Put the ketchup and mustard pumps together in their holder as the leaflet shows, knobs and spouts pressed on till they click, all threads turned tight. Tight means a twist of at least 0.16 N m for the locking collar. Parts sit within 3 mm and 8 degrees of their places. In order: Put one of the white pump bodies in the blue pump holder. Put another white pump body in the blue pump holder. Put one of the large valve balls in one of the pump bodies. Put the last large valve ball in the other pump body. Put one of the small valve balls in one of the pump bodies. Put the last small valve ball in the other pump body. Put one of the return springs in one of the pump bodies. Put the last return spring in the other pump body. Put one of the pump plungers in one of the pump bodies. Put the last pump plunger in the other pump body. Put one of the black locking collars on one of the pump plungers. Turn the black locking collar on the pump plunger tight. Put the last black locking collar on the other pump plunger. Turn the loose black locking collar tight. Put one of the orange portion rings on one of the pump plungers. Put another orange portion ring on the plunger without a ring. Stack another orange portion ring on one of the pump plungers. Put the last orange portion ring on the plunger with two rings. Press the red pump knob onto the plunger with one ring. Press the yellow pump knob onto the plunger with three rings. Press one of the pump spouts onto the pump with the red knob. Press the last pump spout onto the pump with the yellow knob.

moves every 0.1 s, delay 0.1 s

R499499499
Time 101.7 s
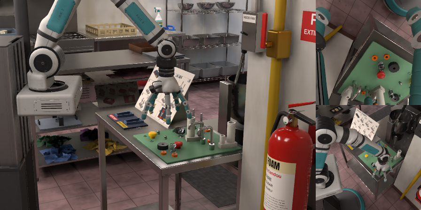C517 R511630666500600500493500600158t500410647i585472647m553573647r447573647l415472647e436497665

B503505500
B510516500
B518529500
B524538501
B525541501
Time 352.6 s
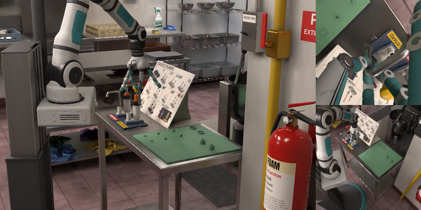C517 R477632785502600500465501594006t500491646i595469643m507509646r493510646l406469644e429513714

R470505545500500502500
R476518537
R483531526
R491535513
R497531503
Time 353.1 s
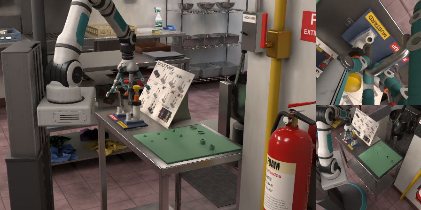C517 R465643803501600499465501594006t500491646i595469643m507509646r493510646l406469644e431519728

R500518498
hold
hold
hold
R499503498501501501500
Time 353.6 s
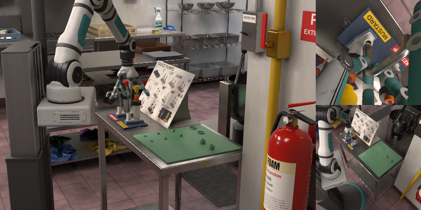C517 R466648803500600500465500594006t500491646i595469643m507509646r493510646l406469644e432521731

R499506498502502501500
R499506498
R500504498
R499504498
R499503499
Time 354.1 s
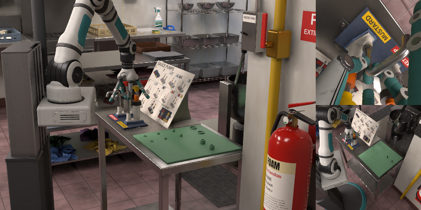C517 R465651802500600502467498594006t500491646i595469643m507509646r493510646l406469644e432521731

hold
R500500499
hold
hold
R500505499t500522485m486483486r514483486l494498496
R499511499t500523484m486482485r514482485
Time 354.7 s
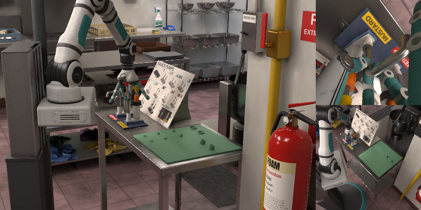C517 R465653802500600502467498594006t500491646i595469643m507509646r493510646l406469644e433522732

R499513499
R499511499
R499511498
Rt500524482m487482485r513482486
R499505498
